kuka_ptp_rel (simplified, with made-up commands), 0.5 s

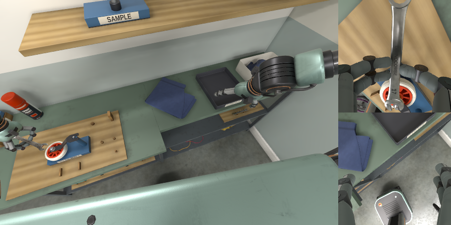R joints -20 126 142 -117 47 14, 418 -339 1128, 40 -12 -91, -43 -90 -7, 126, tips 0 -75 146, 12 74 147, -12 74 147. L joints 28 44 53 34 -92 126, 468 624 929, -8 5 -100, 88 -47 -9, 11, tips 0 15 130, 12 -12 131, -12 -13 131. Torso joints 827. Base. Camera 122 -11 1574, 52 -9 -85, -17 -99 0

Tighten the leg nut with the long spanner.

R: PTP_REL {A1 0.03, A2 -0.14, A3 0.00, A4 0.00, A5 0.10, A6 -0.09}
L: PTP_REL {A1 -0.27, A2 -0.73, A3 -1.61, A4 -0.37, A5 1.64, A6 -0.07}
L: GRIP(0.0)
